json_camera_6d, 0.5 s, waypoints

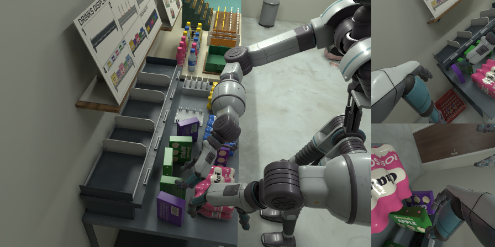R -10 205 1136, -73 43 52, -14 66 -74, 52, tips 21 22 153, 29 94 155, 6 94 155. L 96 259 809, -4 75 66, 94 25 -22, 119, tips 21 14 152, 30 -130 154, 6 -130 154. Base. Camera 1089, 5 -74 -67
{"right": {"position": [-0.010, 0.205, 1.136], "rotation": [0.665, 0.618, 0.420, -0.141, 0.655, -0.742], "gripper": 0.052, "thumb": [0.021, 0.022, 0.153], "index": [0.029, 0.094, 0.155], "middle": [0.006, 0.094, 0.155]}, "left": {"position": [0.096, 0.259, 0.809], "rotation": [0.327, -0.611, 0.721, 0.944, 0.246, -0.221], "gripper": 0.119, "thumb": [0.021, 0.014, 0.152], "index": [0.030, -0.130, 0.154], "middle": [0.006, -0.130, 0.154]}, "base": [0.000, 0.000, 0.000]}

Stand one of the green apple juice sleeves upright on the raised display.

{"right": {"position": [-0.014, 0.275, 1.197], "rotation": [0.665, 0.615, 0.424, -0.132, 0.656, -0.743], "gripper": 0.052, "thumb": [0.021, 0.022, 0.153], "index": [0.029, 0.094, 0.155], "middle": [0.006, 0.093, 0.154]}, "left": {"position": [0.096, 0.258, 0.810], "rotation": [0.327, -0.611, 0.721, 0.944, 0.245, -0.221], "gripper": 0.119, "thumb": [0.021, 0.014, 0.152], "index": [0.030, -0.130, 0.154], "middle": [0.006, -0.130, 0.154]}, "base": [0.000, 0.000, 0.000]}
